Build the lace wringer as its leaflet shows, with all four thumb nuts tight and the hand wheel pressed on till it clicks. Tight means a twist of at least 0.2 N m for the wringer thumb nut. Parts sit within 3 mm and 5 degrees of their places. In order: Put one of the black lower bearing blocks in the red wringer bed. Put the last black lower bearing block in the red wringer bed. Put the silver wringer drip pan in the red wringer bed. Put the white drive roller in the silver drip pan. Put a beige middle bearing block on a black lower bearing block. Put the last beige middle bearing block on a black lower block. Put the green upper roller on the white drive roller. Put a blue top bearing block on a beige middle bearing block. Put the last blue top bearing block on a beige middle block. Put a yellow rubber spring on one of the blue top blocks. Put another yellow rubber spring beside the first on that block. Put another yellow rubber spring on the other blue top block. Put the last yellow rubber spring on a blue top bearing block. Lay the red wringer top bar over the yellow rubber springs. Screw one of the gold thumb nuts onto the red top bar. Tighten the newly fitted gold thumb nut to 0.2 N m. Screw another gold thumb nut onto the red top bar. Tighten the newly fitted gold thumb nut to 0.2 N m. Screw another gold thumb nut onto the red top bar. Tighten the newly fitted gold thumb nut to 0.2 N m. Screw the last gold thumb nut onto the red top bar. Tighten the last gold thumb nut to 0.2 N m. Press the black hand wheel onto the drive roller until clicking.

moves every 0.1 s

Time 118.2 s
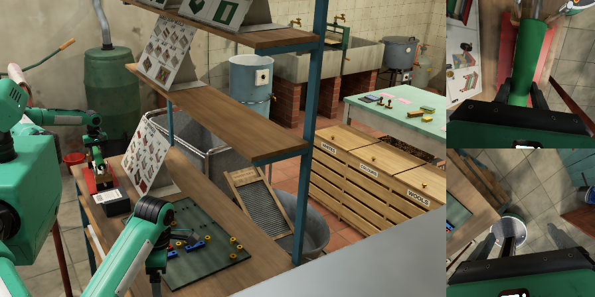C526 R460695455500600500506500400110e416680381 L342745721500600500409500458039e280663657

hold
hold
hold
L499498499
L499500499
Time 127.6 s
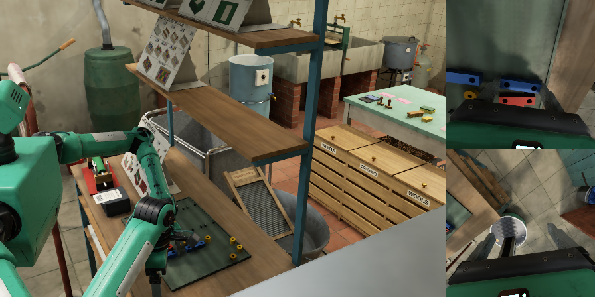C526 R460696454500600500506500400110e416680381 L447769569501600500411500454079e412685649

L498466502
L496458505
L487462517
L477471530
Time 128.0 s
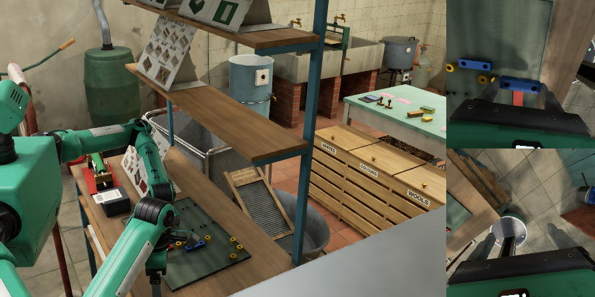C526 R460696454500600500506500400110e416680381 L445753572501600500411501454079e408677655

L471480537
L469487541e456488530
L469489542500501501500e452486529
L469489541
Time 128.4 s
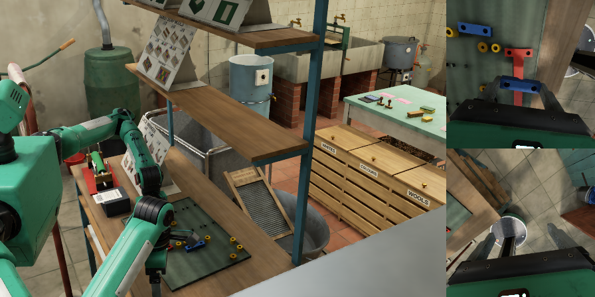C526 R459695454500600500506500400110e416680381 L432746590501600499411500455079e388671669

L469490540
L469489541
L469489541
L469489541
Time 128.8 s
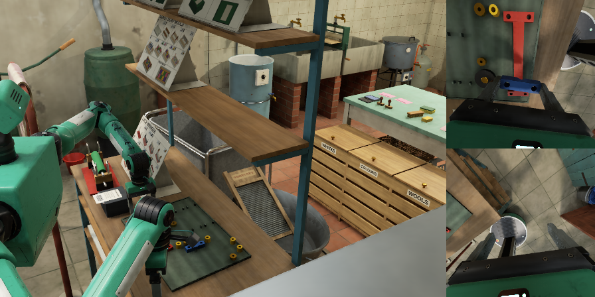C526 R459696454500600500506500400110e416680381 L418741608500600499411500455079e360667678

L469489541501501500500
L469489540
L469489540
L469489540
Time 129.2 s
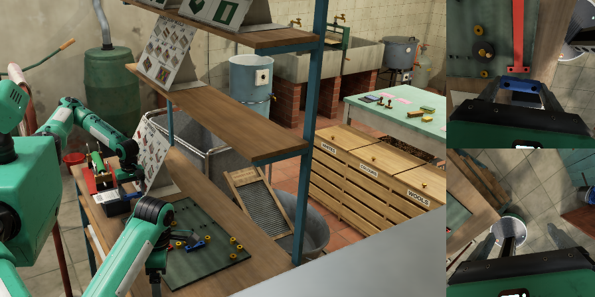C526 R459696454500600500506500400110e416680381 L404737626501600500410500456079e330663678

L469489541e438495487
L469489540500501500500e443498482
L469489541e446496480
L469489540e454495478
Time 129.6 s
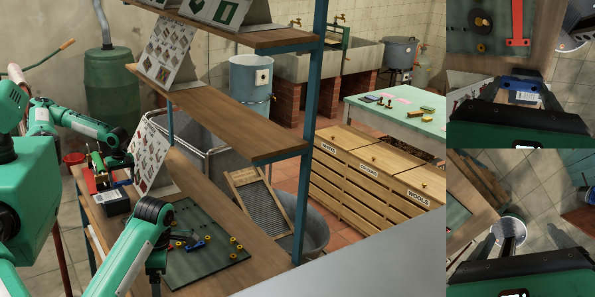C526 R459695454500600500506500400110e416680381 L390732644501600499410500457079e302660670

L469490541e459494478
Re501502501 L470491541e463498478
L469492541e467496478
L469494541e472497480
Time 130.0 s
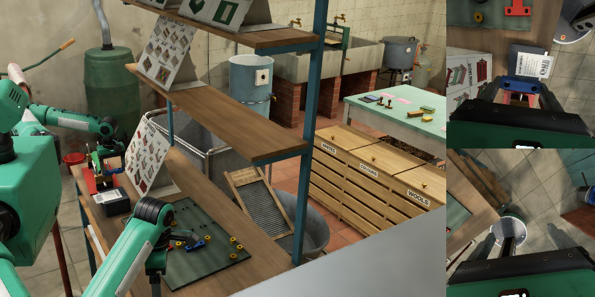C526 R459696454500600500506500400110e416681381 L378729661500600499410500456079e285659660

L469495542500501500500e477497482
L469498541e483497485
L470500539e487499488
L472500536e489500490
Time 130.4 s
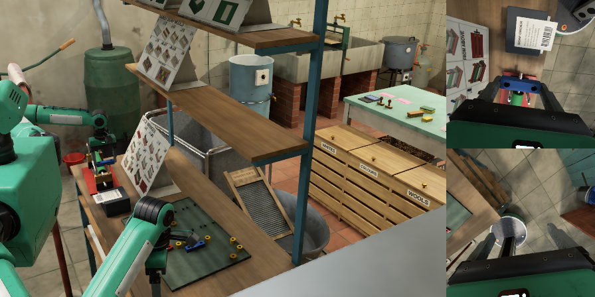C526 R459695454500600500506500400110e417680381 L363728681500600499409500457079e276658653

L478500528501500500500e494500494
L485501519e497500497
L492500509
hold
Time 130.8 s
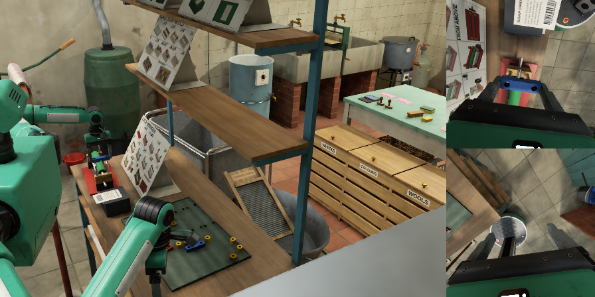C526 R459696454500600500506500400110e416680381 L356728690500600499409500458079e274658650

hold
hold
hold
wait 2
L499499498
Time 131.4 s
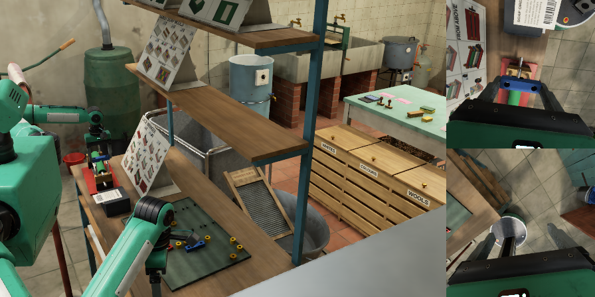C526 R459695454500600500506500400110e416680381 L356728690500600500409500457079e274658650

hold
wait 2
L499500500
L498501502
L498501504
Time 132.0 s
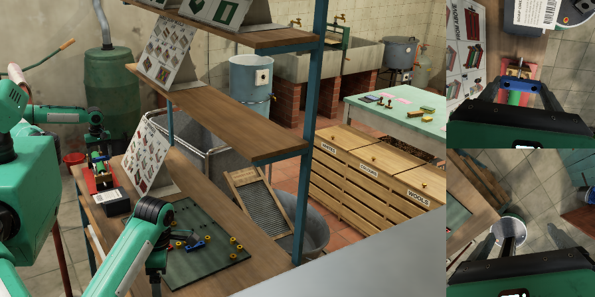C526 R460696454500600500506500400110e416680381 L356729691500600500409500457079e274658650

L498501504500501500500
L498502504
L498502504
L498502503
